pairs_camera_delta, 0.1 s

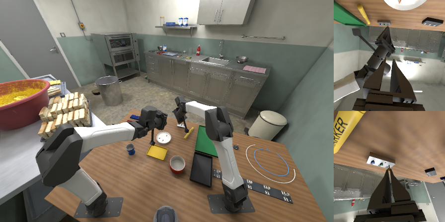R 98 97 882, -17 37 91, -91 30 -29, 6. L -15 78 702, 52 -19 83, -81 -40 42, 18. Camera 1508, 0 -79 -62

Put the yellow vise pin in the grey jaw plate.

R: position x=+0 y=+4 z=+3 rotation rx=-0.5 ry=+0.1 rz=-0.1 grip=-6 | L: position x=+0 y=+0 z=+0
